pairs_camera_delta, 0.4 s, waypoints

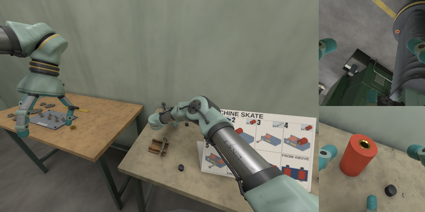R 112 62 780, 55 -10 83, 82 28 -50, 108, tips 0 -62 147, 54 31 147, -54 31 147. L -360 54 324, -19 98 10, 63 4 78, 109, tips 0 63 147, 54 -31 147, -54 -31 147. Base. Camera 515, 0 -88 -48

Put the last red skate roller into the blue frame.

R: position x=+30 y=-5 z=+45 rotation rx=+0.1 ry=-0.2 rz=-0.1 thumb thumb_x=+0 thumb_y=+0 thumb_z=+0 index index_x=+0 index_y=+0 index_z=+0 middle middle_x=+0 middle_y=+0 middle_z=+0 | L: position x=+0 y=+0 z=+0 grip=+1 thumb thumb_x=+0 thumb_y=+0 thumb_z=+0 index index_x=+0 index_y=+0 index_z=+0 middle middle_x=+0 middle_y=+0 middle_z=+0 | base forward=+0 left=+0 turn_left=+0.0
